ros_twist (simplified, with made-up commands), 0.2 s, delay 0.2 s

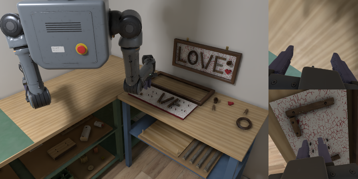R 438 -347 75, 0 0 -100, 70 -71 0, 24. L 285 391 130, 0 0 -100, -14 -99 0, 94. Base. Camera -903 -275 869, 85 1 -52, 1 -100 -2

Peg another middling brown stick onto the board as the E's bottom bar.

right_twist: {linear: {x: 0.000, y: 0.000, z: 0.000}, angular: {x: 0.00, y: 0.00, z: 0.00}}
right_gripper: {position: 0.024}
left_twist: {linear: {x: 0.000, y: 0.000, z: 0.000}, angular: {x: 0.00, y: 0.00, z: 0.00}}
left_gripper: {position: 0.094}
cmd_vel: {linear: {x: 0.202, y: -0.164}, angular: {z: -0.54}}
